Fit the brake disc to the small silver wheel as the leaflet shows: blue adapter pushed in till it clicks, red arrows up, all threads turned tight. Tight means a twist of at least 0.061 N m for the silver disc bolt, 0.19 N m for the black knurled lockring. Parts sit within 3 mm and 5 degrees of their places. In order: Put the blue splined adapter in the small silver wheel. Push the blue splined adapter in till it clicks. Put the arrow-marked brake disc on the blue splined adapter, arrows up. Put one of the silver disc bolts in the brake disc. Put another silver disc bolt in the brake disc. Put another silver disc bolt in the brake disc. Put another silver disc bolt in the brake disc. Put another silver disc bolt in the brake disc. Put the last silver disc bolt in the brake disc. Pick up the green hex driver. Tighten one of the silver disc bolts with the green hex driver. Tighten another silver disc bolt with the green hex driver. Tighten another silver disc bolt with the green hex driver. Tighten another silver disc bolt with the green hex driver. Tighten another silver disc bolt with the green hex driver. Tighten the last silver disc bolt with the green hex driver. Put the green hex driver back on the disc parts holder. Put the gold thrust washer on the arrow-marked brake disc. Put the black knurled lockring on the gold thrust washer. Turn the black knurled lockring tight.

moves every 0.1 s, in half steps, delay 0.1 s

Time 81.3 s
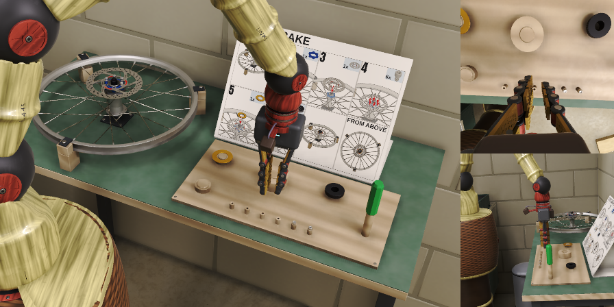C540 R532722493499600501594501467016e476572455

R547518458
R523522476498504498500
R507514493
hold
hold
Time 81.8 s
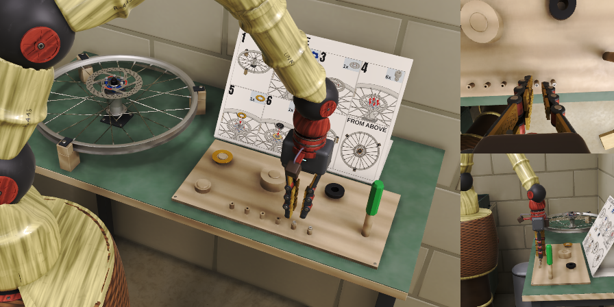C540 R543728483499600500592501460016e484577452

hold
hold
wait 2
R494496499
hold
hold
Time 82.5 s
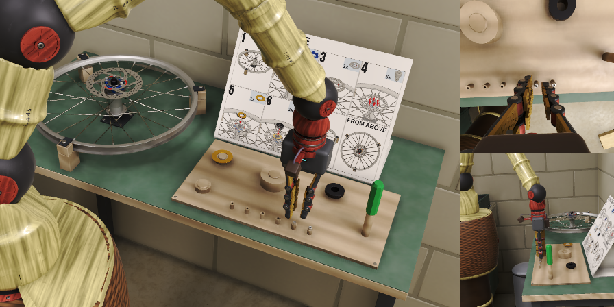C540 R543728483500600500592500460016e483577452

hold
R498504500
R498514500
R498520500
R498520498
